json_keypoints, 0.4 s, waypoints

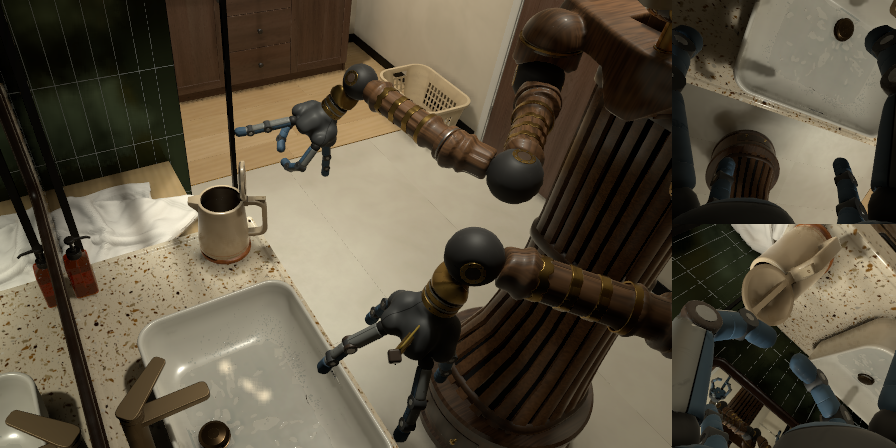R 721 -423 342, 58 -27 -77, 22 96 -17, 28, tips 0 -24 163, 146 0 157, 0 23 163, -143 0 160. L 833 234 378, 30 -11 -95, 89 -32 32, 195, tips 0 110 179, 110 0 179, 0 -110 179, -110 0 179. Camera 1207 619 1188, -40 -62 -68, -87 48 7
{"right": {"points": [651.3, -390.1, 434.3, 715.5, -445.7, 346.3, 726.1, -400.1, 338.0], "thumb": [0.0, -23.7, 162.5], "index": [145.9, -0.1, 157.4], "middle": [-0.4, 23.4, 162.6], "ring": [-143.3, -0.2, 160.0]}, "left": {"points": [797.3, 246.7, 491.7, 929.2, 199.3, 412.0, 736.8, 268.2, 343.8], "thumb": [0.0, 109.6, 179.0], "index": [109.8, 0.0, 178.8], "middle": [0.0, -109.8, 178.8], "ring": [-109.8, 0.0, 178.8]}}

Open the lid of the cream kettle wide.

{"done": true}
